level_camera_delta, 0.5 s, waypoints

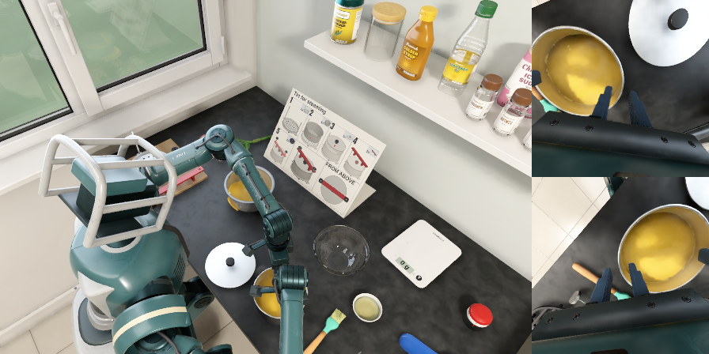R 64 1003 401, -1 100 0, -19 0 98, 30. L 37 1004 551, 0 100 -1, -18 1 98, 30. Base. Camera 1091, 1 75 67, 100 -1 0

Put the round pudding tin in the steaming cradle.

R499527500500500500500 L498527501500500500500 B500500500
